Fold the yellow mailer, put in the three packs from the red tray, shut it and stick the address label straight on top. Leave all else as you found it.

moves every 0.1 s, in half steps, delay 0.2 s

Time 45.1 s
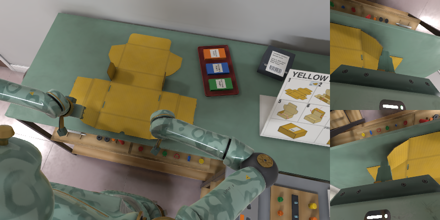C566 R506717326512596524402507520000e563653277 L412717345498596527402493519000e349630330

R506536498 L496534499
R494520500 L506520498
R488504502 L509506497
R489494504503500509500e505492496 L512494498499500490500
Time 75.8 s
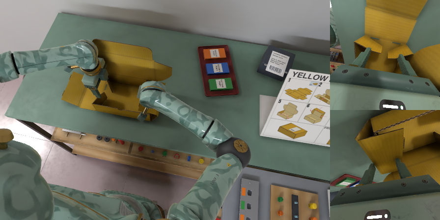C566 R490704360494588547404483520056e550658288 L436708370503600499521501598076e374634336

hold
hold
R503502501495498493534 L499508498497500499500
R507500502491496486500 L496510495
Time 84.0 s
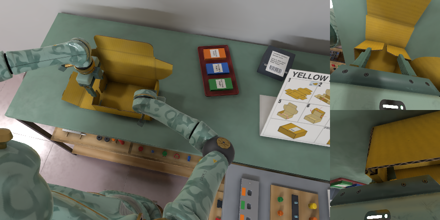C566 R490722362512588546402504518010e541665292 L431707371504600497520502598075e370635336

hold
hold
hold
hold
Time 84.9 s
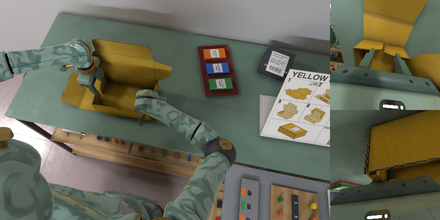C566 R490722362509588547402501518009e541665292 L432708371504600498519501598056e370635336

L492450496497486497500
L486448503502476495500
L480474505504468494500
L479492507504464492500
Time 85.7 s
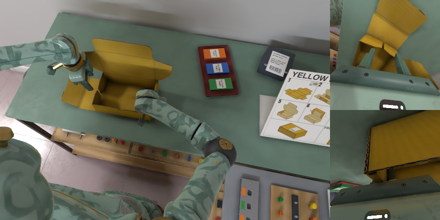C566 R490722362509588547402501518009e541665292 L426698371511599506481497598056e358628333

L475504509506464492500e471492489
L474504509504464492500
L469506509504464492500
L467504509505466490500
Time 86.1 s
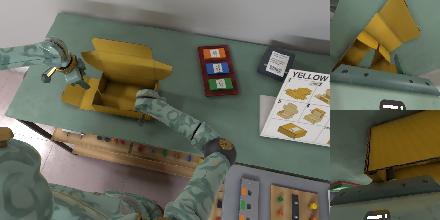C566 R490722362509588547402501518009e541665292 L420699372515598514454494589056e351627331

L462506511505464490500
L456510513502464489500
L454512514502466489500
L448512514502466489500
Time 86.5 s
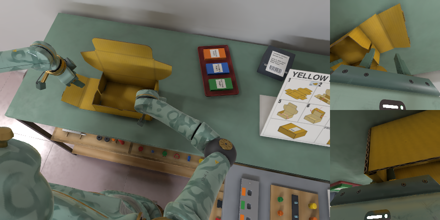C566 R490722362509588547402501518009e541665292 L411700374518596522431496573056e342628326

L446514515502466489500
L445514517504464486500
L445512517504464486500
L444512515504466486500
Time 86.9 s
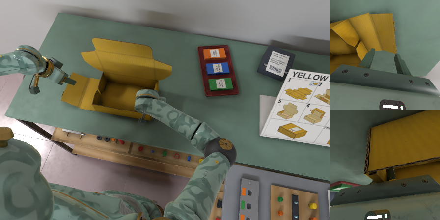C566 R490722362509588547402501518009e541665292 L399702377520593529415502552056e333630320

L444514515504466486500
L445514517502466489500
L448512516502468489500e476504474
L468508511502480493500e486498486
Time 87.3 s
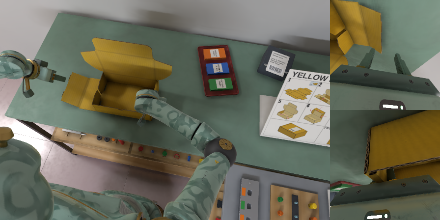C566 R490722362509588547402501518009e541665292 L387705380521591537405511528056e325633313

hold
hold
L503502501500500500500
hold
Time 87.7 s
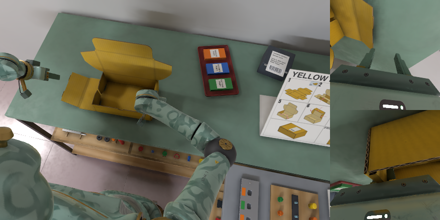C566 R490722362509588547402501518009e541665292 L383705381520589540403514520056e324632311

L501502502
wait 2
L501502504
hold
L501502504
hold
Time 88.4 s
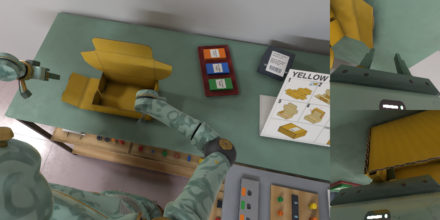C566 R490722362509588547402501518009e541665292 L383706381521589540403514520056e324632311

hold
L497536499499498503500
L494572496498496507500
L495582498
L500568500
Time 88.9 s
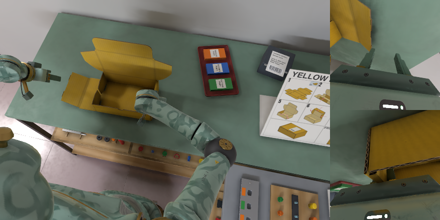C566 R490722362509588547402501518009e541665292 L382713380518590539402511518056e325635312

L511540500500500494500
L525508498497500486500
L530486496496500482500
L535472496495500480500
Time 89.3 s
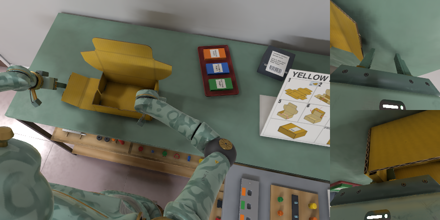C566 R490722362509588547402501518009e541665292 L384722380522590539403516518056e327639314

L537468496497500486500
L539468495
L546466492e511482513
L557462493499500498500
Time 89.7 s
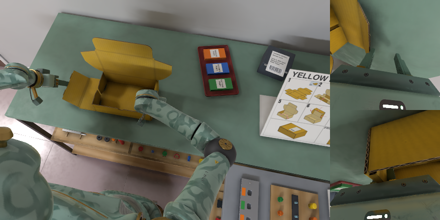C566 R490722362509588547402501518009e541665292 L391715378530588537405526517055e326638314

L559464492498500494500
L561468491496500489500
L567470491495500480500
L569472491495500474500
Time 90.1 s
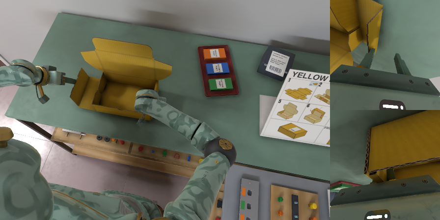C566 R490722362509588547402501518009e541665292 L404707376534587536406530517055e330635317

L545482495498500482500
hold
L503502501499502498500
hold
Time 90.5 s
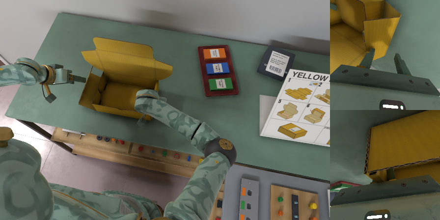C566 R490722362509588547402501518009e541665292 L413703375545582535411542516055e331636318

hold
L506518500498500488509
L513532500494500477500
L515534499493500475500
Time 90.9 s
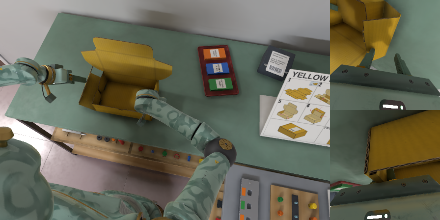C566 R490722362509588547402501518009e541665292 L414704374548581534412546516064e331637318

L517530500495500474500
L517528500495500472500
L517524500495500474500
L523510498499500485500e508512504
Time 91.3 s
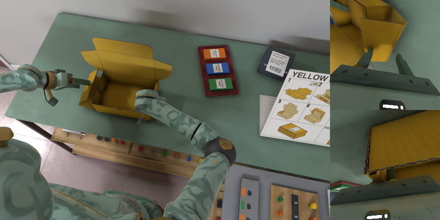C566 R490722362509588547402501518009e541665292 L417711374564571530424563513064e330644316

L530498496
L537486496499500504500
L540482494501500508500
L539482495502500512500
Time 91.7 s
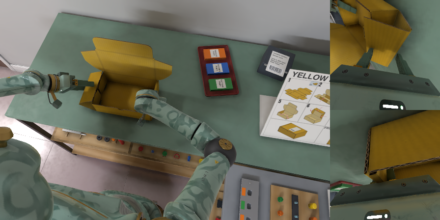C566 R490722362509588547402501518009e541665292 L422711373568567530428568513064e331645317

L539488495501500515500
L537492496502500516500
L537496496502502516500
L533498497503500520500
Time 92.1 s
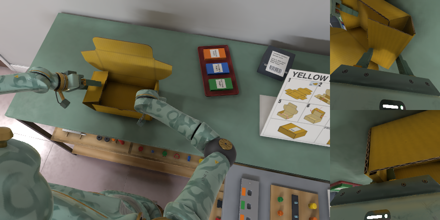C566 R490722362510588547402501518009e541665292 L430707371561573532421560514065e338641323

L529500498505500520500
L519500500503500514500
hold
hold
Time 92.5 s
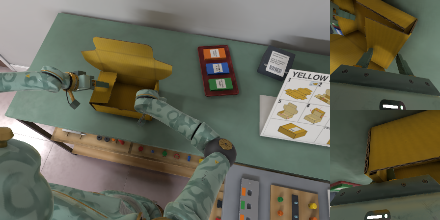C566 R490722362509588547402501518009e541665292 L436707370551579533414549516065e345640327

hold
L501502504501500502491
L503504503502500506500
L503504503500500506500
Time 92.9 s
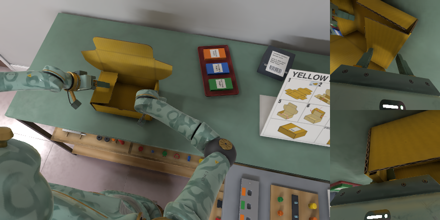C566 R490722362509588547402501518009e541665292 L436707370550580533414548516057e345639327

L504506501501500508500
L504510501504500518500
L504514501505500526500
L504520501505500532500
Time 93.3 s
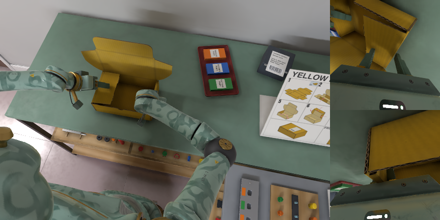C566 R490722362510588547402501518009e541665292 L436707370545582535411542516056e347639328

L503524501504500535500e559482524
L501528502506500534500
L493530505507500533500
L479530514514498527500
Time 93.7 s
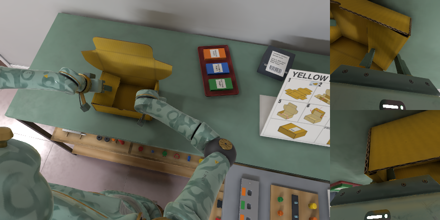C566 R490722362509588547402501518009e541665292 L437712370522589539403516518056e360635334

L470530523519498519500
L474530517514500510500
L486524509505500502500
L495516504
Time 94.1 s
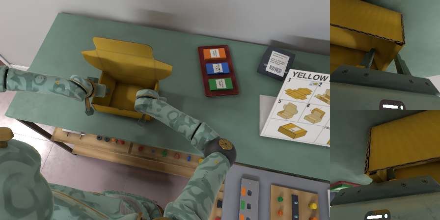C566 R490722362509588547402501518009e541665292 L432718373509587548402500518056e364638334

hold
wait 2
L499502503500500500460
L499502503500500500460
L501502502498500501460
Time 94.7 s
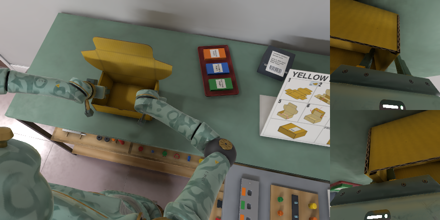C566 R490722362509588547402501518009e541665292 L432719373509587549402500518056e363639334

L490504508499498504471
hold
hold
hold
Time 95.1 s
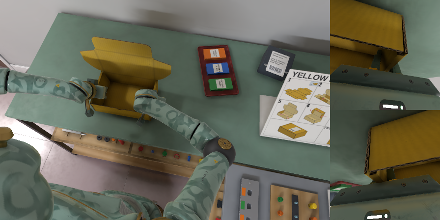C566 R489722362509588547402501518009e541665292 L432719373511587548402502518016e363639334

hold
L501514502500500500497
L501522502
L501532502
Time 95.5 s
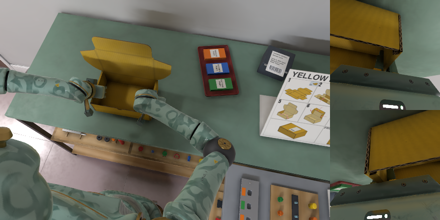C566 R489722362509588547402501518009e541665292 L431719373509587549402500518009e363639334

L501540502500500500508
L501546502
L503534501500498500508
L501536504
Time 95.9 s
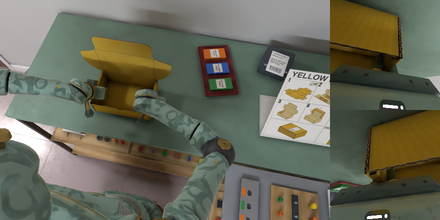C566 R489722362509588547402501518009e541665292 L431722373509587549402500518010e364641334

L499536504503500501500
L494536506504500511500e522512503
L488534508510500522500
L488532508509498520500
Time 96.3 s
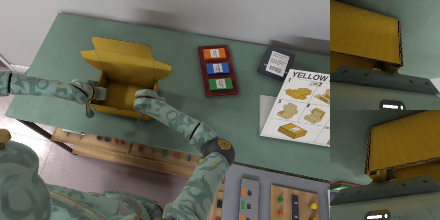C566 R489722362509588547402501518009e540665292 L431723373507588547402498518010e366640334

L490532508508496512508
L498528507506494498500
L504524505504494488500
L504524505504496488500
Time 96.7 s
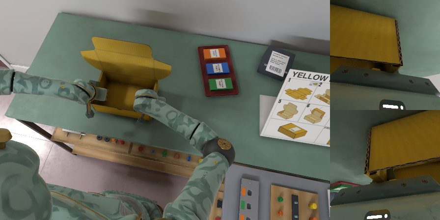C566 R489722362509588547402501518009e540665292 L431723373505588548402494520011e366640335

L502524506504498494508
L502524506
hold
hold
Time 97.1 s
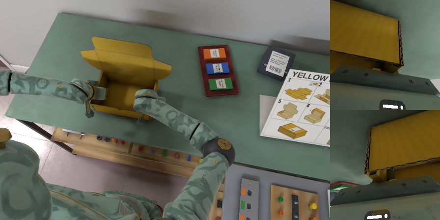C566 R489722362509588547402501518009e541665292 L431723373509588547402500518010e365641334

hold
R506510504506500500540 L502510506506500500525
R501492504504500501540 L500494506
R500456500496500501540e510472511 L501476504502500499500
R497418491485498505517 L501462497496500499500
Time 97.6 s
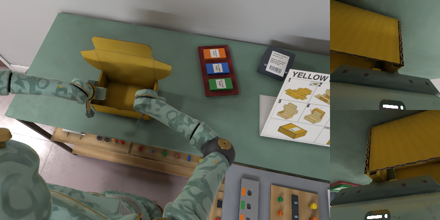C566 R489721362509588546402501518039e541665292 L431723373508588547402500518032e364640334

R497402484479496505500 L497454492492500501500e496462501
R502408482476492504500 L497456492490502501500e498460501
R516436484477482502500 L500458494490502501500
R528462484478474499500 L500458494488500502500
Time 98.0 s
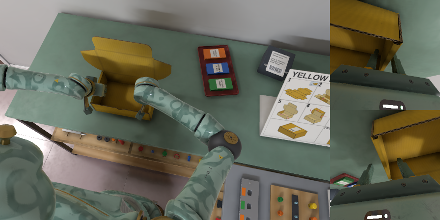C566 R489705360507593536401501516066e544653296 L431714372508590543402500518035e363633334

R535484484482470498500 L499458492488500502500
R535494486485468499500 L495458493490500501500
R536498487485466499500 L490460495490502501500
R538500487486468496500 L482464498490506501500
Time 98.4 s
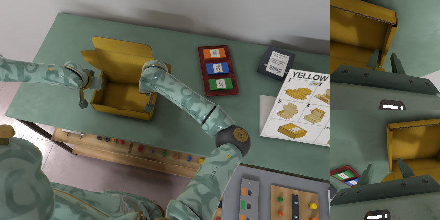C566 R496698357502597522400503496066e548649294 L431705371507593535402500518035e361626334

R538498487486468496500 L475468500492508501500
R538498487487468498500 L467474503494510500500
R537500489487468498500 L461480505493512498500
R538500493489468498500 L460484508495512498500
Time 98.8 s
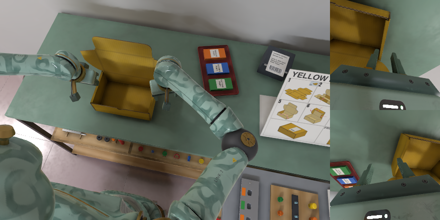C566 R504697354500599511404503471066e551648292 L426697371508595529403501523035e355623332

R536498500490468497500 L462486507495512498500
R535498509493466498500 L461486505495512498500
R532496518496466499500 L460486508496512499500
R531496527497466499500 L460486508497512499500
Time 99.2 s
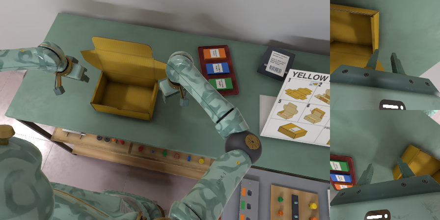C566 R512697354500600502415501448066e552647291 L418693372512596524405504532035e346623328

R530496538499466498500 L460486508497512497500
R527496541501466497500 L461486505495510498500
R526496544502466499500 L464486506495510498500
R528496543502464499500 L468486505497510499500
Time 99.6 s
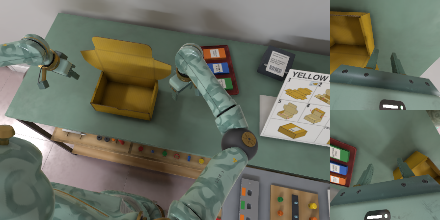C566 R519696361500600499431500427066e548647295 L409690374516597520409507540035e339623324

R528496543504464499500 L470488504497510499500
R526496544504466499500 L472488505497508499500
R527496546504466499500 L476490504497506499500
R525496540504468499500 L480492503497506499500
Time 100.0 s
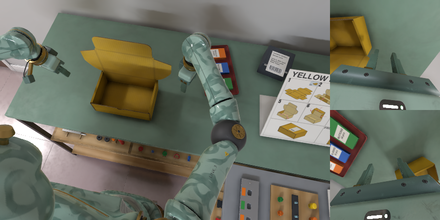C566 R525695371500600500454500411066e540646301 L402687375519597516412509547035e335624321

R517496524502480499500 L487496500
hold
hold
R500500500
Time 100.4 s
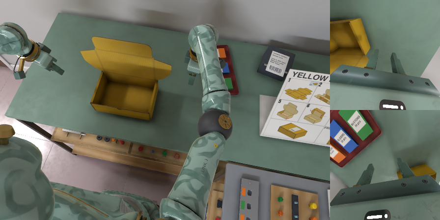C566 R529694377500600499471499404066e533643305 L398686376520597514414511550035e334624320

hold
hold
hold
R501498497 L499498498
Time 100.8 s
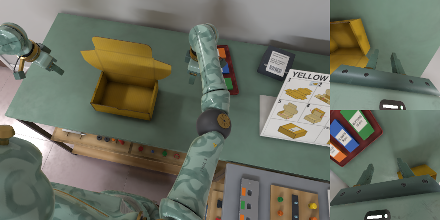C566 R529694378500600500471500404066e533643305 L398686376520597514414510550035e334624320

R501498496 L499496496
hold
hold
hold
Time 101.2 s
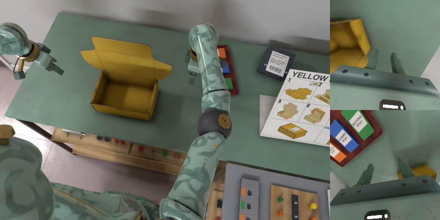C566 R529694377500600500471500404066e534644304 L398686375520597514414510550035e333624320

R501498497
R503498497 L502500499500502500500 B500499501
R506500494 L504500501 B500499503
R507500491500502500500 L507498502500502500500 B501499505
R507498491500504500500 L510498503500502500500 B501498507
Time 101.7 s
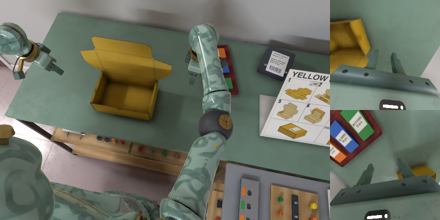C566 R530694377500600500471500404066e535644304 L398686375520597514414510550035e334624320

R511498490500504500500 L512500504500504500500 B501497508
R514500485500504500500 L513500502500504500500 B501496509
R517500482500504500500 L516498503500504500500 B501496511
R519498479500506500500 L518498505500506500500 B501496513
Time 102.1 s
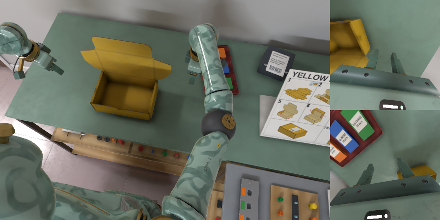C566 R530694377500600500471501404066e538645304 L398686376520597514414510550035e335624319

R519498480500506500500 L521500506500506500500 B501495515
R522498477500506500500 L523500506500506500500 B501494516
R524498474500508500500 L525498507500508500500 B502494517
R526498474498508501500 L525498508500508500500e523494517 B502494518
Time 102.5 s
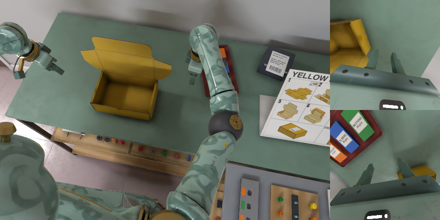C566 R530694377501600501471501404066e544646305 L398686375520597514414511550035e337624317

R526500473498508500500 L525500510500508500500 B502493519
R528498471500508500500 L527500508500508500500 B502493520
R530498469500508500500 L530498507502508500500 B502493522
R530498469500508500500 L530498508502508500500 B502492522
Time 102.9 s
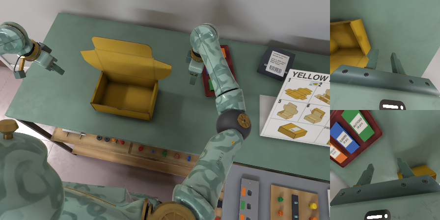C566 R530694377501600501470501405066e550647306 L399686376520597513414511550035e340623315

R530498468498510500500 L531500510500510500500 B502492523
R533498468498510500500 L534500510500510500500 B502492523
R531498467500508500500 L532498511500508500500 B502492523
R532498465500510500500 L532498510500510500500 B503492524
